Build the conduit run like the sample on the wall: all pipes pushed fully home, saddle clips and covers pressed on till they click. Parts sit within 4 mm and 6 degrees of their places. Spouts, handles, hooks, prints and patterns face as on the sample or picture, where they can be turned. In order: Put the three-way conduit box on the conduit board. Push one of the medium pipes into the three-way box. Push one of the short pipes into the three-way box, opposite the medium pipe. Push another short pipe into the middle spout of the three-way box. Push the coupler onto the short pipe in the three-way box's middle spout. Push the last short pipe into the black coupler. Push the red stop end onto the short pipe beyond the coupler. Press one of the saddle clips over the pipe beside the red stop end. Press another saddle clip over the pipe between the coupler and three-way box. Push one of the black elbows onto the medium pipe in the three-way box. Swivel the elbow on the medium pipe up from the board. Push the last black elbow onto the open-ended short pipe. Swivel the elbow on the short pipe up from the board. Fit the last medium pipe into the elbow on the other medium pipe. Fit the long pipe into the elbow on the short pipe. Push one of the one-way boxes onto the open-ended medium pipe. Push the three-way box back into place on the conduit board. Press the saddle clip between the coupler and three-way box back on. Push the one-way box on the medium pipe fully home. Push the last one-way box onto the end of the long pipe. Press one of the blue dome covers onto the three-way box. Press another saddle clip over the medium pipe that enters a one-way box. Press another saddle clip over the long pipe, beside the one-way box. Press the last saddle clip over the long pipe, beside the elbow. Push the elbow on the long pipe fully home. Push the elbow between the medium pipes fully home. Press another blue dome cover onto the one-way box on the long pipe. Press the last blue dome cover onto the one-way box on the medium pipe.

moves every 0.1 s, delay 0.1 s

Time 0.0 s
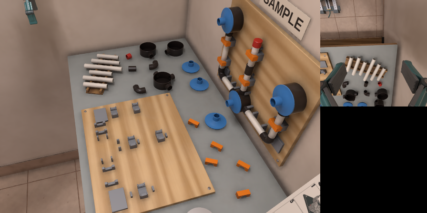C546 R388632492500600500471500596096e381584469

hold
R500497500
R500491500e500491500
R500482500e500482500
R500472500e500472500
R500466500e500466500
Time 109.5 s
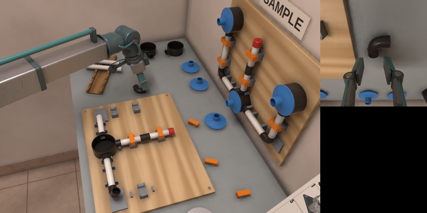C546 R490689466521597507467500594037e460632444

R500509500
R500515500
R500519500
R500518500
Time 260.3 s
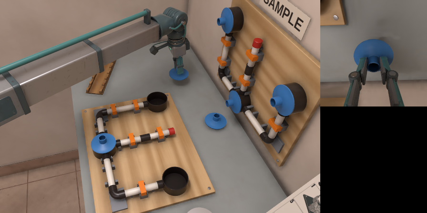C546 R524681478512599504470500595023e499624458

R455486428
R459490433
R464495442
R475503459
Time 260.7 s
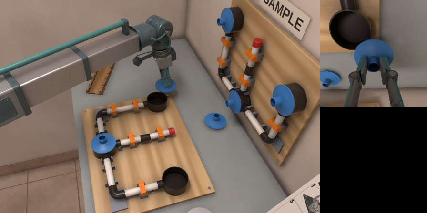C546 R510677454512599504470500595023e485620436

R485508475
R494508489
R498505496
hold
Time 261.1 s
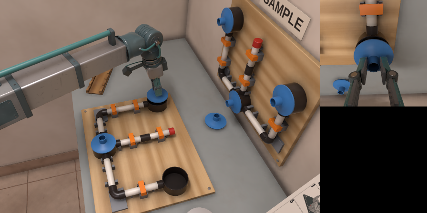C546 R504678444512599504470500595023e478621425

hold
hold
R500502501
R501503501
R501505501
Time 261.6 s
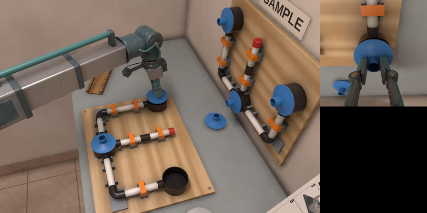C546 R504679443512599504470500595023e478622425

R501505501
R500506500
R500507500
R500509500
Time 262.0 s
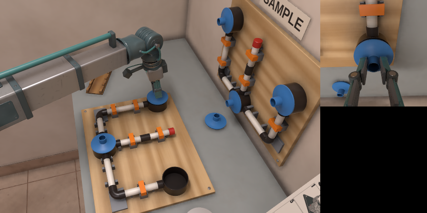C546 R504680444512599504470500595023e478623425

R500511500
R500511500
R500513500
hold
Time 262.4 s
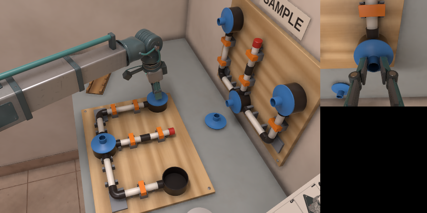C546 R504682443512599504470500595023e478625425

hold
hold
R500507501
R500502501
R499501500
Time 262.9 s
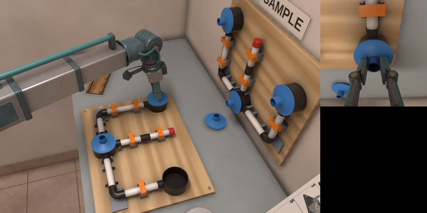C546 R504682443513599504470500595023e478625425

R497501500
hold
R497501500500500501514
R498501500
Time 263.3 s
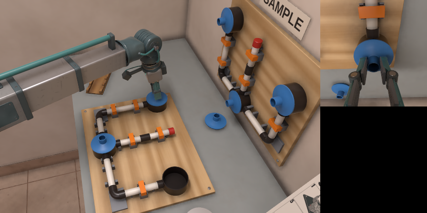C546 R503682444512599504470500595023e477625425

hold
hold
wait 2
R500499500
R500493500
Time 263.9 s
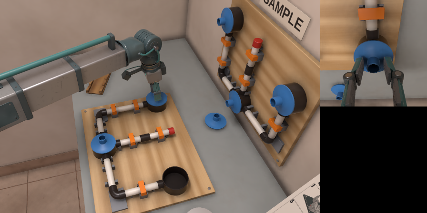C546 R503682443512599504470500595038e477625425

R500486500
R503480499500501500500
R508478497499503499500
R523480493499509498500
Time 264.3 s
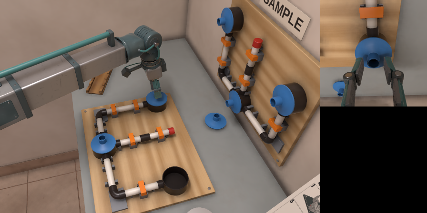C546 R503678443512599504470500595038e477622425

R538485488498516497505
R556491483498523495500
R568495478498528494500
R576497476498531492500
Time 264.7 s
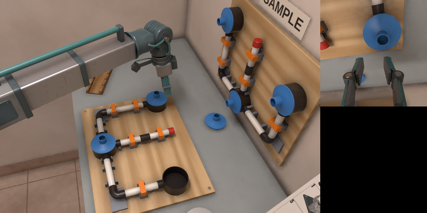C546 R516673440516599499488503599040e485617425

R578500475498532491500
R578505475499532490500
R576512475499531490500
R567522478500527491500
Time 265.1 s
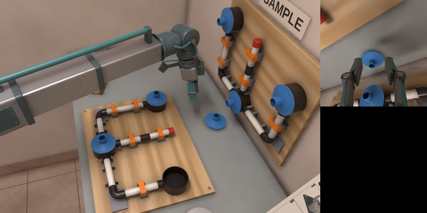C546 R541673432523597491523503597043e504618424

R555531482500522492500
R536533489500514494500
R520528493500508496500
R508518497
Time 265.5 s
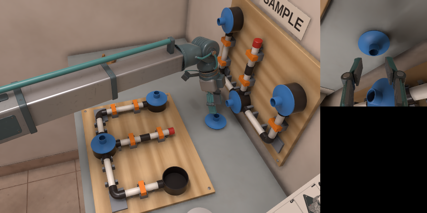C546 R558682427528595485545501589043e520626423

hold
hold
hold
hold
hold
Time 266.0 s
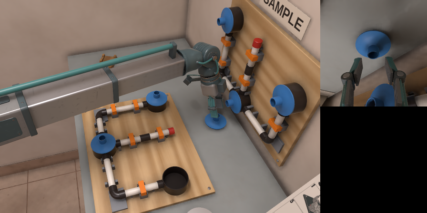C546 R559686427529595485547500588043e521630422

R500505500
R500509500
R500515500
R499519500
R499518500
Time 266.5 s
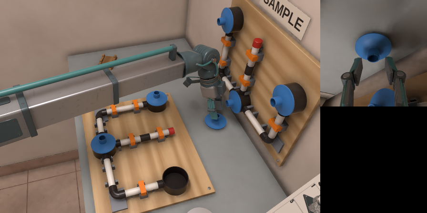C546 R559689427529595485547500588042e521632423

R500515500
hold
hold
hold
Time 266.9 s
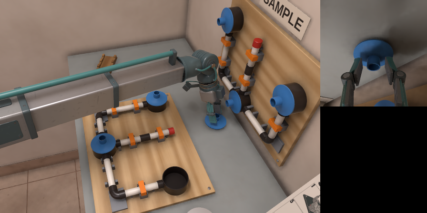C546 R559693427529595485547500588043e521637423

R499501500500500500471
hold
hold
R500500500
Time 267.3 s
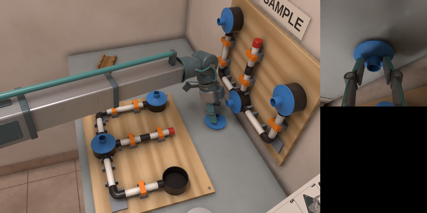C546 R559693427529595485547500588030e521637423

hold
hold
hold
hold
R500494499
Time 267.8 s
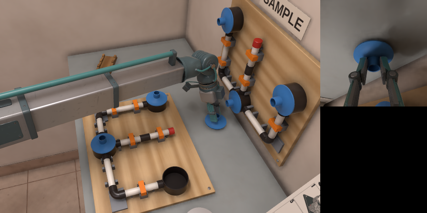C546 R559693427529595485547500588023e521637423

R498487497
R492482486
R483479473
R472480455
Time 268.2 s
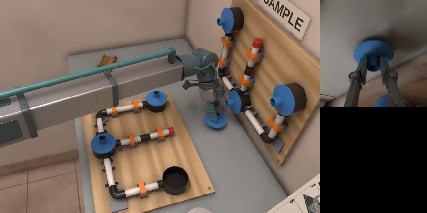C546 R558690425529595485547500588023e520635422

R463480441
R457483432
R455484428
R454486428
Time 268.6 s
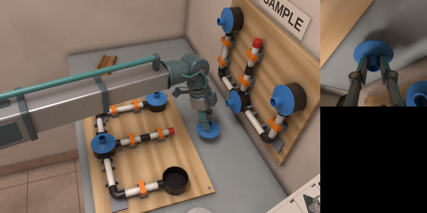C546 R547684406529595485546500589023e510629406

R455486428
R455486427
R455487428
R456490430
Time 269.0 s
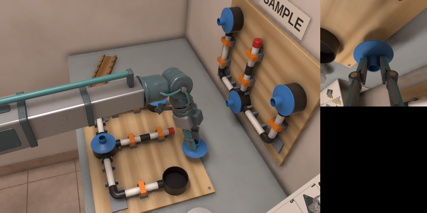C546 R533679383529595485546500589023e495625384

R459494435
R468499449
R478503465
R488505481
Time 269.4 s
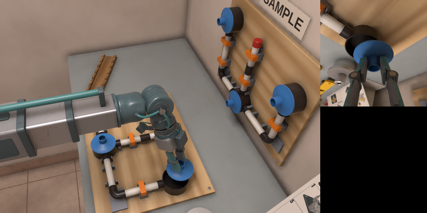C546 R521677363529595485546499589023e481622365

hold
hold
R500500500
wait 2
R499501501
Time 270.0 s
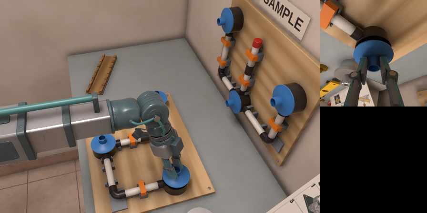C546 R519678360529595485547500588023e478623361

R499503501
R499505501
R499506500
R500506500
R500507500
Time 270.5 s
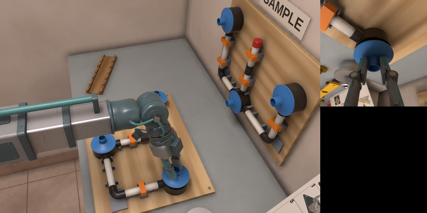C546 R518679360529595485547500588023e478625361

R500508500
R501510500
R501511499
R501512499
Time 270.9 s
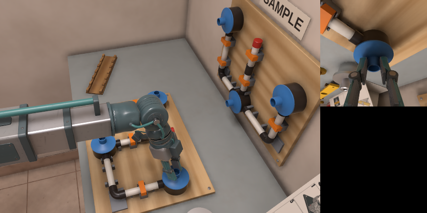C546 R518682360529594485547500588023e478626361

R501512499
hold
hold
R501506500
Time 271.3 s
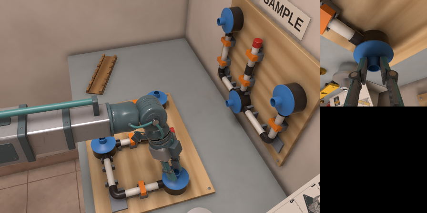C546 R518682360530594485546500589023e478627361

R500502500
R499501500
R498500500500499501500
hold
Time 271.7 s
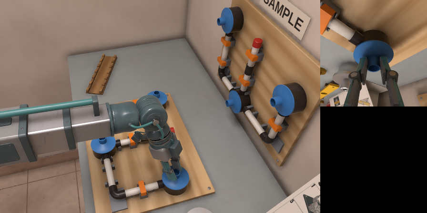C546 R518682360530594485546500589023e478627361

R498501499500499501514
hold
hold
R500500500
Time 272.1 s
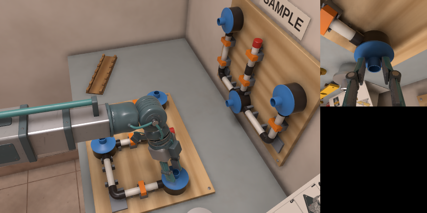C546 R518682359529594485546500589036e477627361

R500498500
R500491500
R500480500500500501522
R499461500502500504500
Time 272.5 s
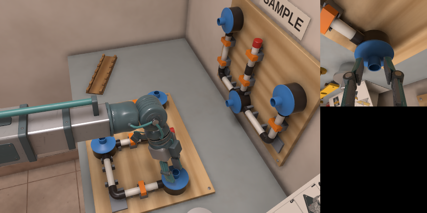C546 R518681359529595485546500589038e477626361

R499443501505500509500
R499431501509500517500
R498430502512500522500
R499442501512500521500
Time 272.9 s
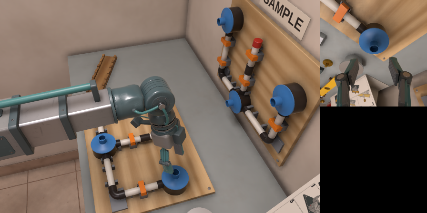C546 R517663360518598490546500589060e481612359

R499458501509500516500
R499476500505500510500
hold
R500497500501500502500
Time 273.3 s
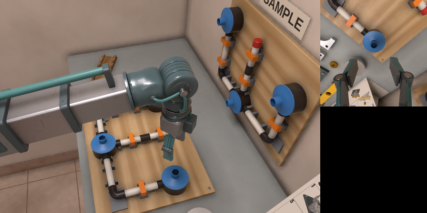C546 R517650360501600499546500589060e492597355

hold
hold
hold
hold
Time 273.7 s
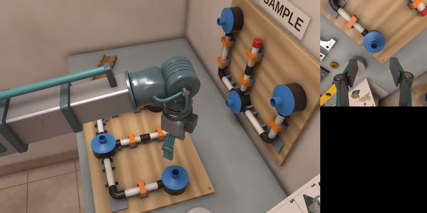C546 R517650360500600500546500589060e493597354

hold
hold
hold
hold
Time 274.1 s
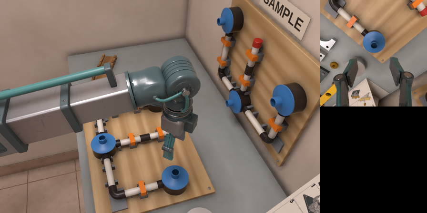C546 R517650360500600500546500589060e493597354

hold
hold
hold
hold
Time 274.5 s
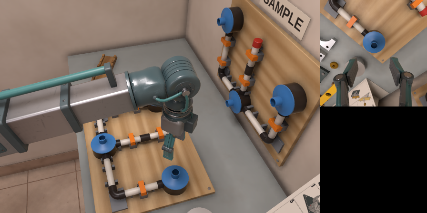C546 R517650360500600500546500589060e493597354

done
